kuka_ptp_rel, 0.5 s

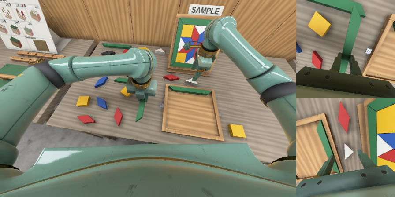R joints 63 40 -49 97 118 -138 15, 507 -256 86, 0 1 -100, 98 -18 0, 72. L joints 79 17 -83 114 117 -123 128, 363 18 75, -1 1 -100, -17 -99 -1, 24. Torso joints 317. Base. Camera 139 -2 485, 48 -1 -88, -2 -100 0

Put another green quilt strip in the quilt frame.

R: PTP_REL {A1 0.10, A2 0.02, A3 -0.07, A4 0.07, A5 0.11, A6 -0.04, A7 0.12}
L: PTP_REL {A1 -0.60, A2 -19.14, A3 -2.21, A4 -16.16, A5 -3.47, A6 0.78, A7 2.15}
L: GRIP(0.0)
